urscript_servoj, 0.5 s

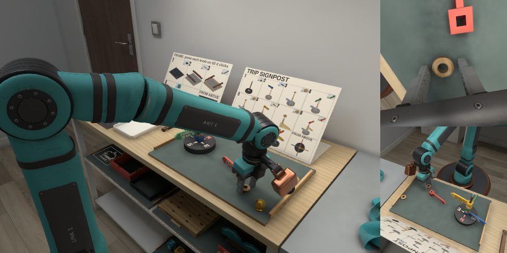R joints 7 -5 122 9 64 80, 559 -28 28, 0 14 -99, 100 -1 0, 45. Camera 39 -519 624, 47 75 -47, 83 -55 -3
servoj([0.1174, -0.0953, 2.1304, 0.1540, 1.1245, 1.3995])
rq_move(151)

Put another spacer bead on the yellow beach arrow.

servoj([0.1168, -0.0957, 2.1312, 0.1540, 1.1234, 1.4086])
rq_move(211)
